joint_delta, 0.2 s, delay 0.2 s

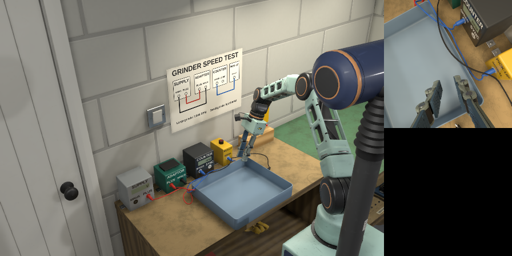R joints 33 50 15 74 9 61 -104, 602 -149 127, 6 33 -94, 98 -22 -1, 28. Torso joints 430. Base. Camera -401 815 1045, 72 -50 -49, -59 -81 -5

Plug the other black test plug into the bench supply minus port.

R573620521287406691220500 B500500500
